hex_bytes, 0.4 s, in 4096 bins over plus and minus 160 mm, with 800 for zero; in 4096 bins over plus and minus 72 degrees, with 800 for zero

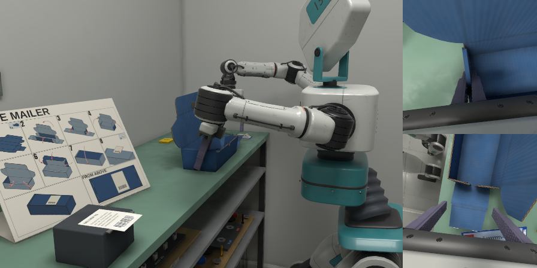R 106 300 1577, -4 99 -13, -95 0 30, 120. L -12 370 1250, -31 94 11, 33 0 94, 9. Base. Camera 1249, 0 20 98, 100 1 0

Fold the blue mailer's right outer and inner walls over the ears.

7788047597C28108FF0FF800800800800800800F63800800800
